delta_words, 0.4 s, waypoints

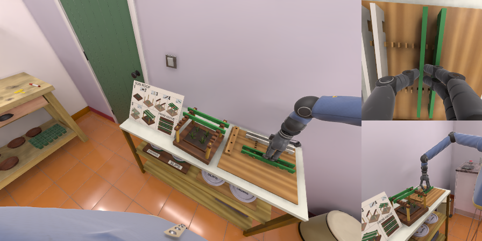R 514 700 421, 0 100 0, -49 0 -87, 7, tips 0 -17 177, 15 13 178, -15 13 178. Base. Camera 746, 0 70 71, 100 1 0

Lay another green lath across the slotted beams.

R down 1 tipaway 0 close 7t500527485i500480490m500480490 B500500500
